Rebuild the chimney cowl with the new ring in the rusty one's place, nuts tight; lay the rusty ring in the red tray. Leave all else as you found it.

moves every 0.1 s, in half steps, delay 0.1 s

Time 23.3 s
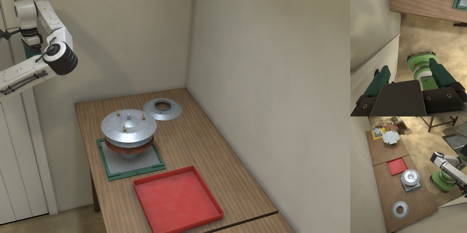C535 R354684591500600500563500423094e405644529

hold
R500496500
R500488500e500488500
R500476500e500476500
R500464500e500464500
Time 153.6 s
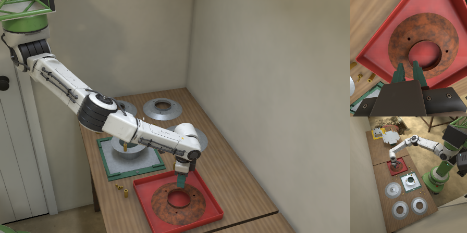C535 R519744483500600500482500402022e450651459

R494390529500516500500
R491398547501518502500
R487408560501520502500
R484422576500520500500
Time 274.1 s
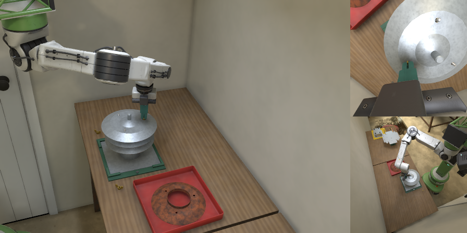C535 R478715544500600500400500494002e460620473

hold
hold
R500500500500498500516
hold
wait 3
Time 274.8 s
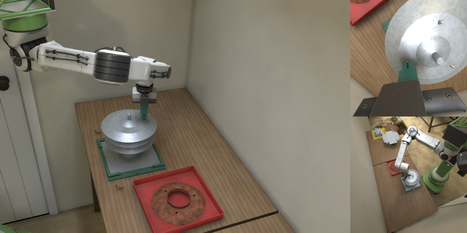C535 R478715544500600500400500493002e460620473

hold
hold
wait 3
R498476501500498500500
R494454502500494500500
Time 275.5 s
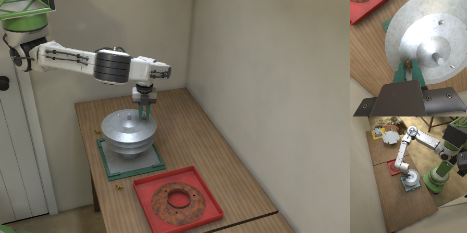C535 R478715544500600500400500492018e460620473

R476446511500484500500
R453450523500474500500
R430468536500470500500
R413486543500468500500
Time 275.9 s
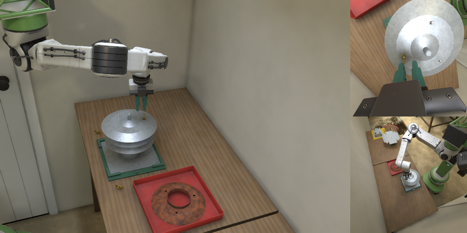C535 R475706546500600500401500484018e459613473

R408496547500466500500
R406498548500466500500
R404500548500466500500
R403504546501466502500
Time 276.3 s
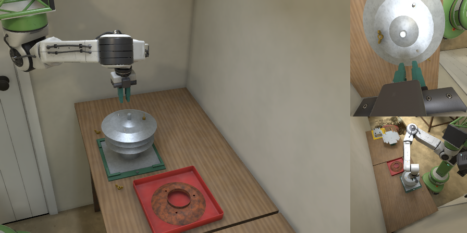C535 R456703555501600500408500460018e463610482

R411514544501466502500
R420528539500466500500
R433548533500466500500
R444564528501466502500
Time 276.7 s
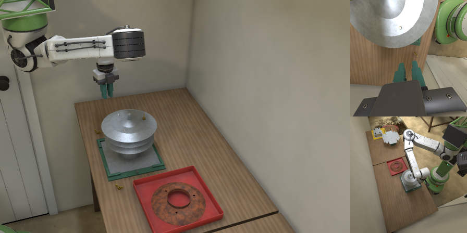C535 R435706566501600500424500436018e470613500

R455580522501464502500
R464590517500464500500
R472598513500466500500
R481600508500468500500
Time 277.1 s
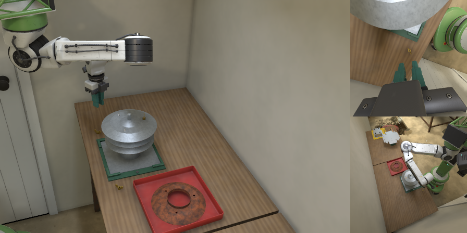C535 R425723571500600500443500418018e475627517

R489600504500472500500
R492594502500474500500
R496574501500480500500
R498552501500486500500
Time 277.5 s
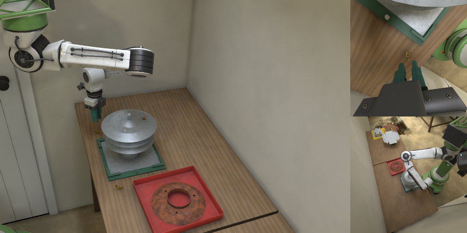C535 R422745572500600499462500407018e475643526

R500526500
hold
hold
R500516500
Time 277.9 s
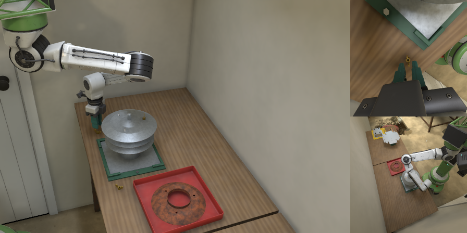C535 R421752572500600499468499405018e475648528

R501534502
R501540502
R500534500
R500520500
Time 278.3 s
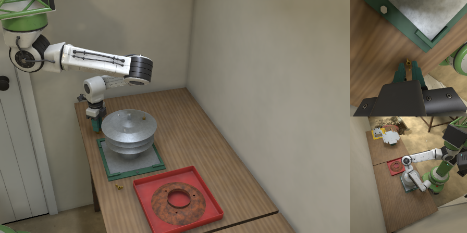C535 R421757572500600499468499405018e474652529

hold
hold
R499498498502500499482
hold
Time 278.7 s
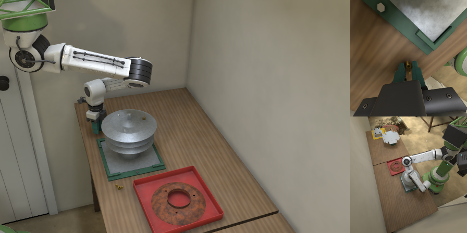C535 R421760572500600499468499405018e473654529

hold
hold
hold
hold
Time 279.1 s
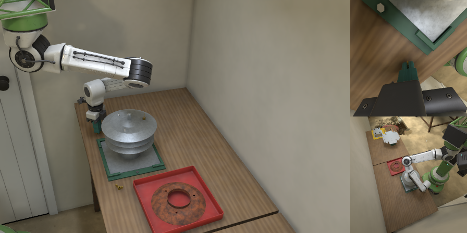C535 R421760572500600500468500405003e474654529

hold
hold
R500478500
R500456500
R500434500
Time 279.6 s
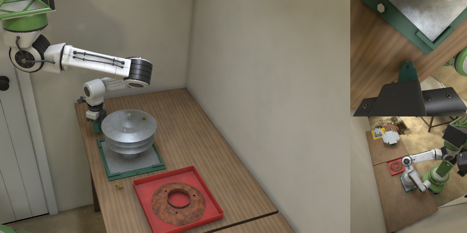C535 R421760572500600500468500405002e474653528

R500420500
R502408499
R505402496
R510400491e499418469
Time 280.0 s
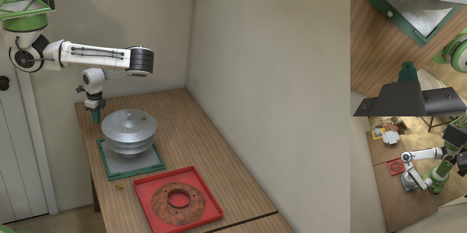C535 R422742572500600501468501405002e475640527

R513400488
R520404483
R530408476
R542418466
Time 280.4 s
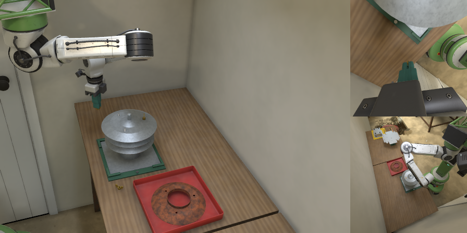C535 R425721570500600500468500405002e474621518

R554430456e467446385
R565452447e463482367
R574474440e458492377
R576494439
